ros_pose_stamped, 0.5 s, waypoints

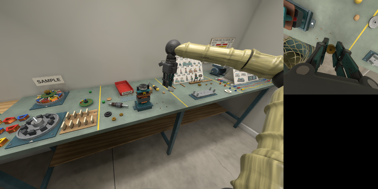R 673 -363 175, 1 -1 -100, 23 -97 1, 22. Base. Head -15 33. Camera 136 -25 478, 81 -22 -54, -27 -96 0
pose: {position: {x: 0.6729, y: -0.3626, z: 0.1753}, orientation: {x: 0.993, y: 0.114, z: 0.002, w: 0.004}}
gripper: {position: 0.0222}
base: {forward: 0.0000, left: 0.0000, turn_left: 0.000}
head: {pan: -0.270, tilt: 0.575}

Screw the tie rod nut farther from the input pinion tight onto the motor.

pose: {position: {x: 0.6798, y: -0.2574, z: 0.2328}, orientation: {x: 0.985, y: 0.174, z: 0.001, w: 0.002}}
gripper: {position: 0.0000}
head: {pan: -0.272, tilt: 0.575}
